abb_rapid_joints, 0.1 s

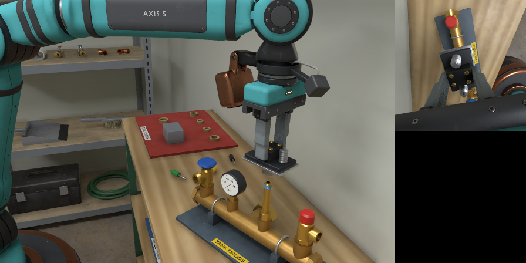R joints 23 17 73 0 90 -148, 767 -305 236, 0 0 -100, -82 -57 0, 40. Camera 581 -829 494, 10 92 -39, 99 -11 0
MoveAbsJ [23.4,17.0,72.6,0.2,90.3,-148.5], vmax, fine, tool0;
g_MoveTo 39.6;

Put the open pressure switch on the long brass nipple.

MoveAbsJ [23.5,17.1,72.7,0.1,89.9,-148.6], vmax, fine, tool0;
g_MoveTo 28.4;
